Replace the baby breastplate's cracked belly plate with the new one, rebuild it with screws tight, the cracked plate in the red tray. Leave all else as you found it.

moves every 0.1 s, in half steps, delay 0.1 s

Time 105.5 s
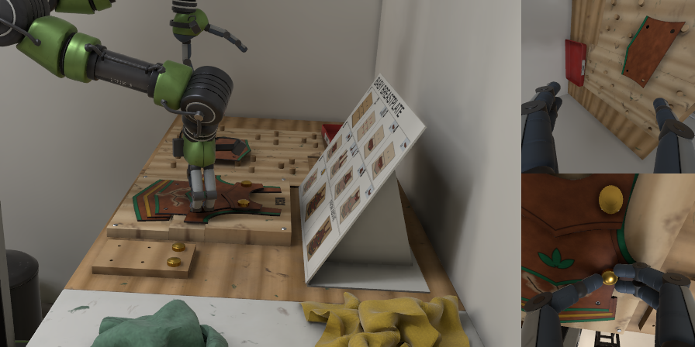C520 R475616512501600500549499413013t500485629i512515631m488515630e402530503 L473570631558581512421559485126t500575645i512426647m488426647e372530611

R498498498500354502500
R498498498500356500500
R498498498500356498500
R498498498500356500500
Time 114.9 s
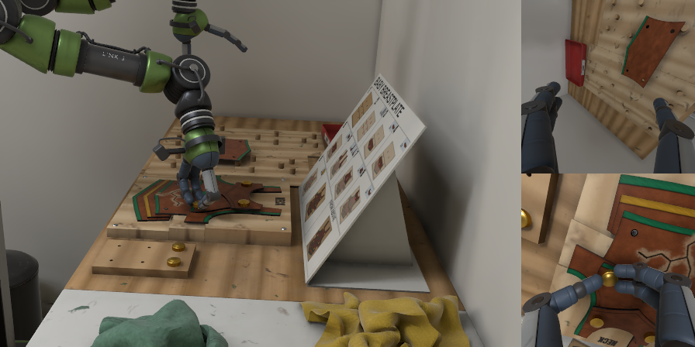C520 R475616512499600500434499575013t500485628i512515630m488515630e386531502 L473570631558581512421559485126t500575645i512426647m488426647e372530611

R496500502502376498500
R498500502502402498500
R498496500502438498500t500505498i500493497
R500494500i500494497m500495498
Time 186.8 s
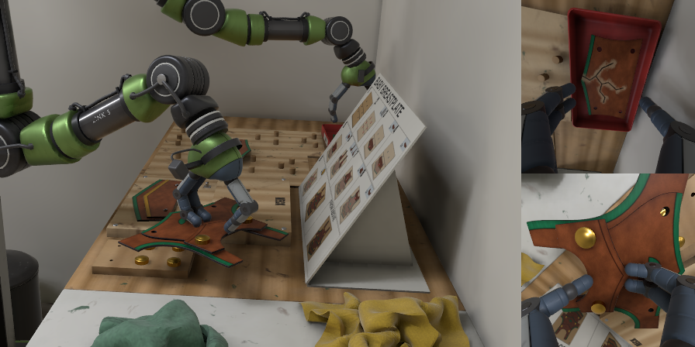C520 R486606467503600497419504558039t500472629i512529631m488528631e393582502 L565602653500600500600500506091t500554645i512446647m488446647e463536632

Re484446505 L498442500e504438502
Re486446505 L498440500e504440502
Re488448505 L498438500e504442502
Re490448503 L496438498e502444500
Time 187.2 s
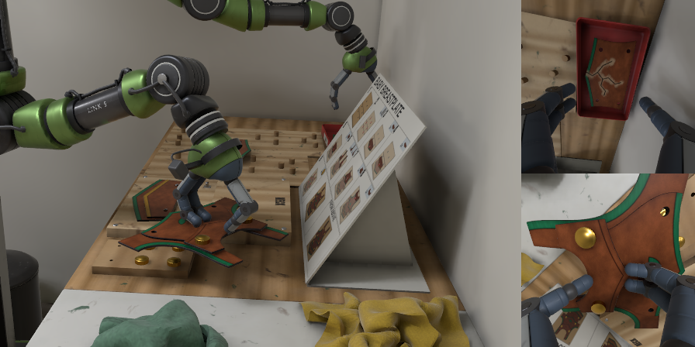C520 R486606467503600497419504558039t500472629i512529631m488528631e390574503 L565592653500600500600500506091t500554645i512446647m488446647e463527632

Re490448503 L496438498e502444500
Re492446502 L496440498e502442500
Re494446502 L496440500e504440502
Re494446502 L496442500e504440502
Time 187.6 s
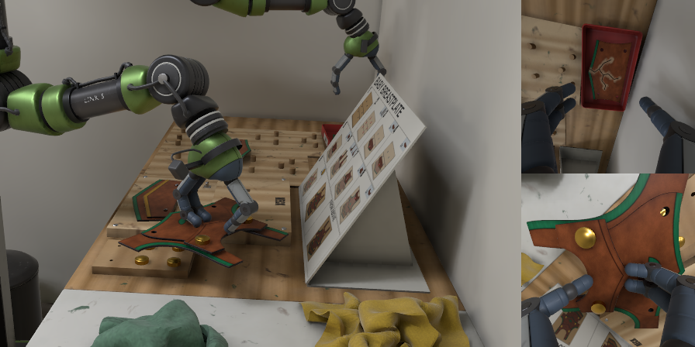C520 R486606467503600497419504558039t500472629i512529631m488528631e388565504 L565582653500600500600500506091t500554645i512446647m488446647e463519632

Re496446500 L496444500e504440502
Re498446500 L496444500e504440502
Re498446500 L496446500e504440502
Re500446500 L496444500e504440502
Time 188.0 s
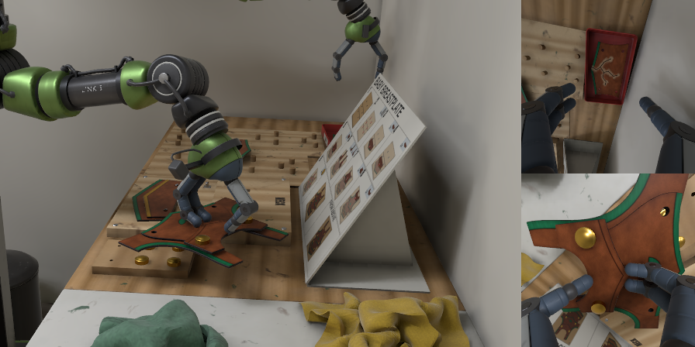C520 R486606467503600497419504558039t500472629i512529631m488528631e387556504 L565574653500600500600500506091t500554645i512446647m488446647e463510632

Re502446500 L496444498e504440502
Re504446500 L496446498e504438502
Re504446498 L496448498e504436502
Re506446498 L496450500e506436502
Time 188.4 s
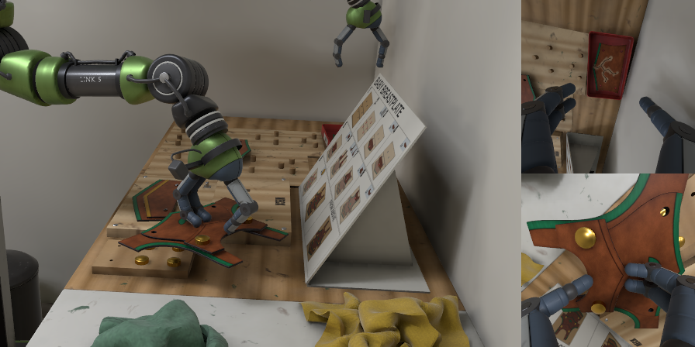C520 R486606467503600497419504558039t500472629i512529631m488528631e387547504 L565565653500600500600500506091t500554645i512446647m488446647e463501632

Re508446498 L498452500e506436502
Re508450498 L496456500e506440502
Re508456498 L496460498e504448502
R498496500e508462498 L496462498e504456502
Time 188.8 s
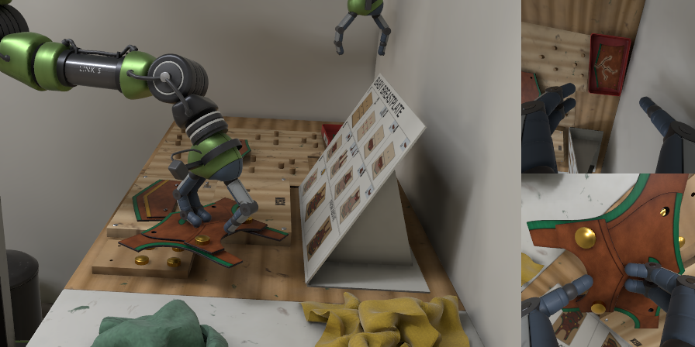C520 R486606467503600497419504558039t500472629i512529631m488528631e388538504 L565558653500600500600500506091t500554645i512446647m488446647e463492632

Re508468498 L496466498e504462502
Re508474498 L496470500e504466502
Re508478498 L496474500e504470502
L496478500e504474502
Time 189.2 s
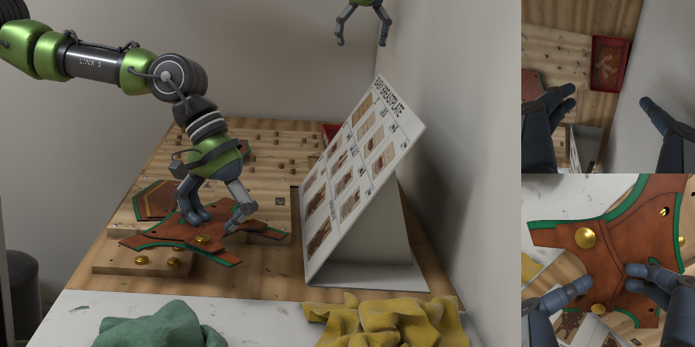C520 R486606467503600497419504558039t500472629i512529631m488528631e389533504 L565553653500600500600500506091t500554645i512446647m488446647e463487632

L496482500e504478502
L496486498e504482502
L496490498
hold
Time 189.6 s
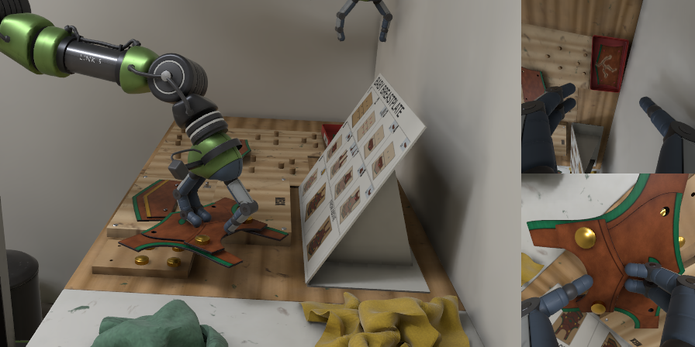C520 R486606467503600497419504558039t500472629i512529631m488528631e389531504 L565551653500600500600500506091t500554645i512446647m488446647e463485632

hold
hold
L482506493500514500500t500503500i500498500m500498500
L463516484500532500500
L436532474498558500500t500502500
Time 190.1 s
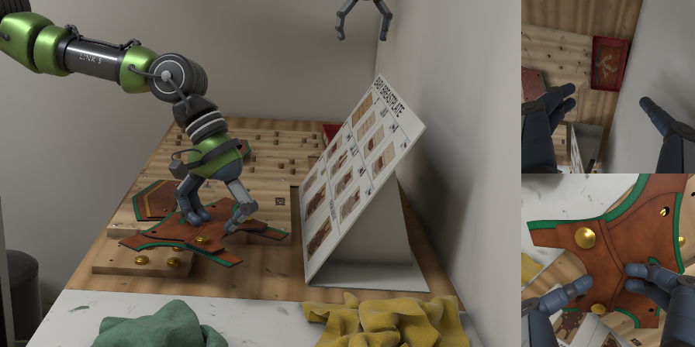C520 R486606467503600497419504558039t500472629i512529631m488528631e389531504 L564551652500600500600500502093t500555645i512446647m488445647e461488632

L416542465498578500500
L393554456498600500500
L379564447500616500500
L370570441500626500500
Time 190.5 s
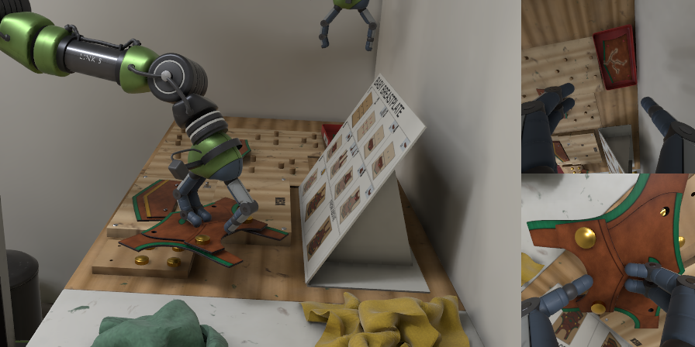C520 R486606467503600497419504558039t500472629i512529631m488528631e389531504 L547560645500600500587500450095t500557645i512445647m488444647e448503631

L368572440498630500500
L368572438498632500500
L368574438498632502500
L368574440498632502500
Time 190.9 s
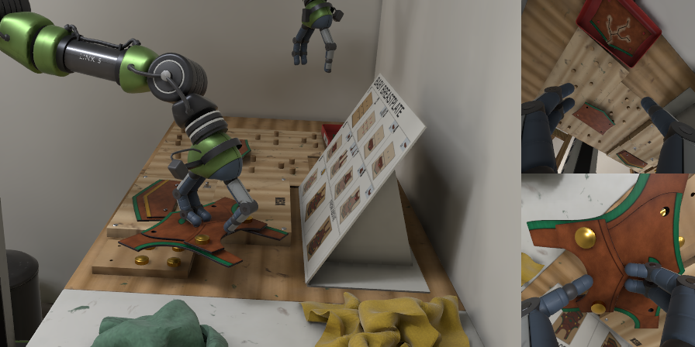C520 R486606467503600497419504558039t500472629i512529631m488528631e389531504 L526572635501600501529501404095t500557645i512445647m488444647e437513628

L374572441500630502500
L401570448504624494500
L429568454509620485500
L454566461515620477500
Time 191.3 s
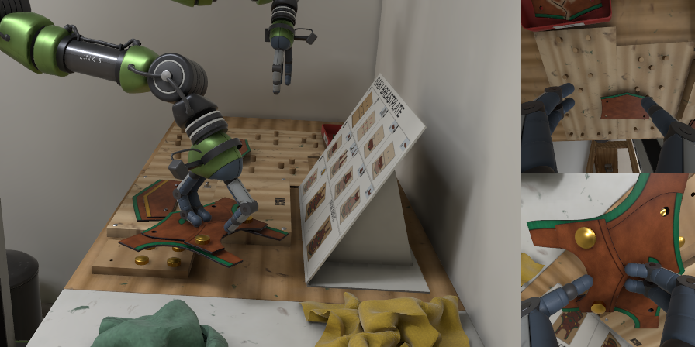C520 R486606467503600497419504558039t500472629i512529631m488528631e389531504 L510583627504600501466502406095t500557645i512445647m488444647e429519623

L466564462521624475500
L462562460523630477500
L447560457523632485500
L428564462516618499500
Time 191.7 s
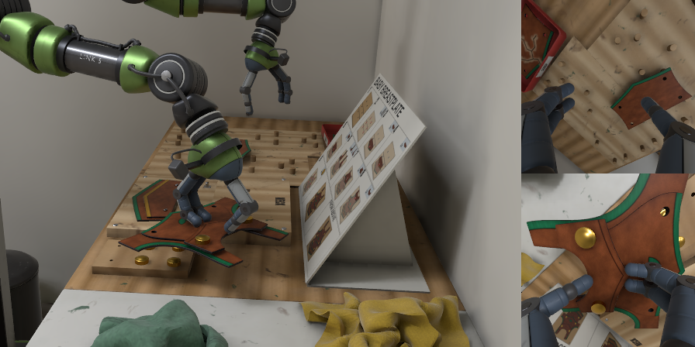C520 R486606467503600497419504558039t500472629i512529631m488528631e389531504 L503595620521598504410521461095t500556645i512445647m488444647e421523617

L418570469511592513500
L425566480505556522500
L443554489501526522500
L466534498
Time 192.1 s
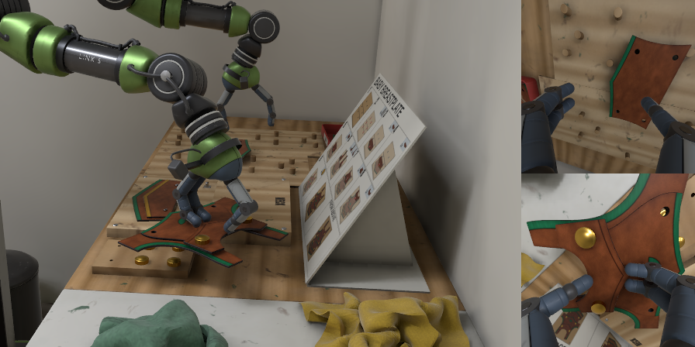C520 R486606467503600497419504558039t500472629i512529631m488528631e389531504 L491605616515599501401515501095t500557645i512445647m488444647e417525614

hold
L494504500500500502500
R496496500 L496498500
hold
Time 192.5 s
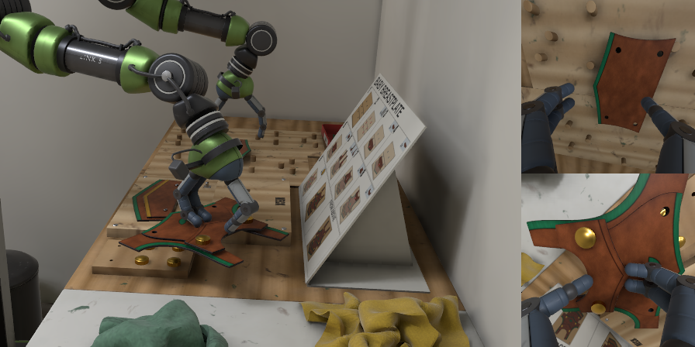C520 R486606467503600497419504558039t500472629i512529631m488528631e389531504 L488608616510599500401510503095t500557645i512445647m488444647e418525614

hold
hold
hold
L496502500500500502500
Ri500492498 L492506500500502504500
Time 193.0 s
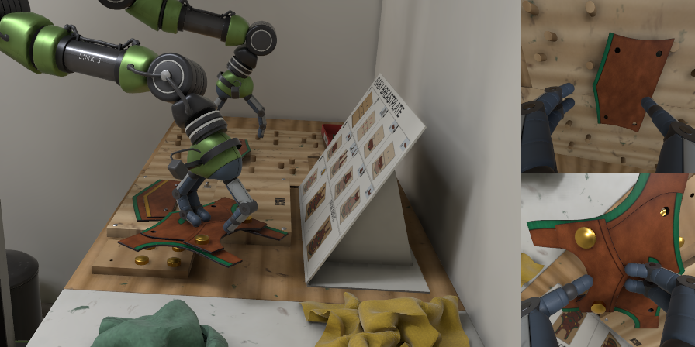C520 R486606467503600497419504558039t500472629i512529631m488528631e389531504 L488608616510599500401510503095t500557645i512445647m488444647e418525614

L490510501500502506500
L490510501
L490510501500502504500
L488510501500504504500
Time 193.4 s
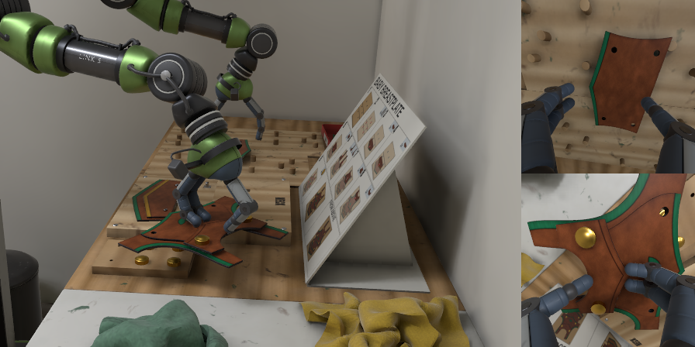C520 R486606467503600497419504558039t500472629i512529631m488528631e389531504 L487610616507600501400507504095t500557645i512445647m488444647e419524614

L488510501498504506500
L488510501498504506500
L488510501500502506500
L488510501500502506500
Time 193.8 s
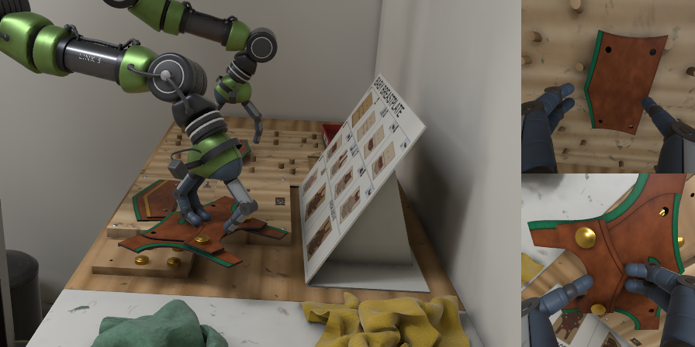C520 R486606467503600497419504558039t500472629i512529631m488528631e389531504 L485612616504600500400504506095t500557645i512445647m488444647e420524614

L488510501500502506500
L490510501
L490510501500502504500
L492510500
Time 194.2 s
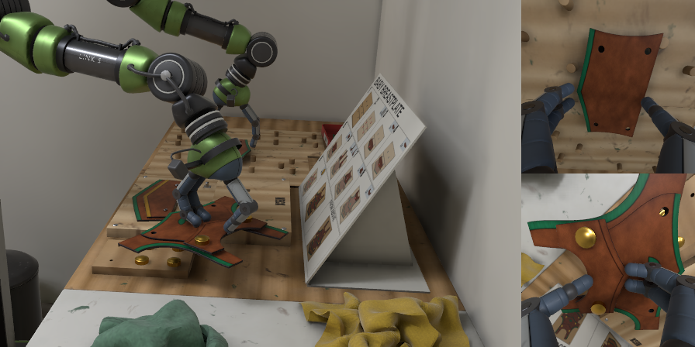C520 R486606467503600497419504558039t500472629i512529631m488528631e389531504 L484614616501600500400501507095t500557645i512445647m488444647e422523614

L496508500
L498506500
L498506500
hold
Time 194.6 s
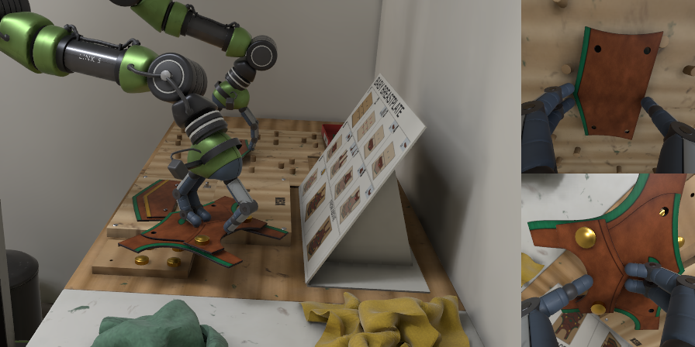C520 R486606467503600497419504558039t500472629i512529631m488528631e389531504 L483615616500600500400500507095t500557645i512445647m488444647e423523614

L498504500
hold
L498504500
hold
